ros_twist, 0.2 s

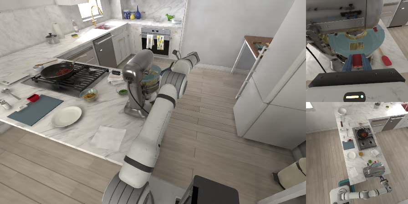R 168 -727 264, 82 1 -58, 0 -100 -1, 27. Base. Head -70 42. Camera -48 71 731, 25 -70 -67, -94 -34 0

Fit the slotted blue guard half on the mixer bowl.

twist: {linear: {x: -0.004, y: 0.000, z: -0.012}, angular: {x: 0.02, y: -0.04, z: 0.01}}
gripper: {position: 0.000}
cmd_vel: {linear: {x: 0.000, y: 0.000}, angular: {z: 0.00}}
head: {pan: 0.00, tilt: 0.00}
